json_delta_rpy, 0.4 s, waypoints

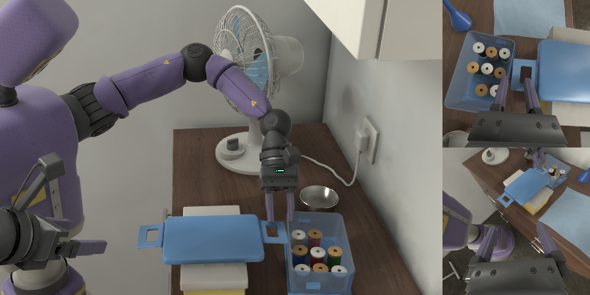R 333 -70 234, -4 82 -57, 100 6 2, 68. L 439 284 108, 47 -51 -72, -74 -68 0, 27. Camera 832 -342 691, -56 65 -51, 76 65 -1

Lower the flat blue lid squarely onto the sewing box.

{"right": {"position": {"x": 0.2, "y": -0.3, "z": -0.3}, "rotation": {"roll": 0.1, "pitch": 0.0, "yaw": 0.0}}, "left": {"position": {"x": 11.7, "y": -12.2, "z": -17.9}, "rotation": {"roll": 1.9, "pitch": 1.7, "yaw": 0.0}}}
